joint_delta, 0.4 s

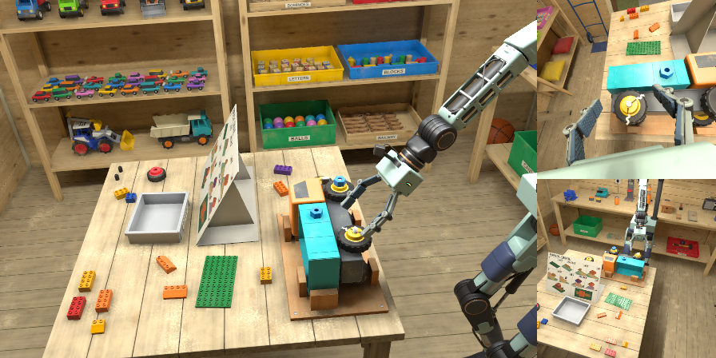R joints 5 19 13 116 -12 3 -173, 635 81 222, 67 13 -73, 19 -98 0, 108. Torso joints 374. Base. Camera 901 1006 1015, -5 -82 -57, -99 9 -5

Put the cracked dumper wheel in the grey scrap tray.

R410553398519381419634500
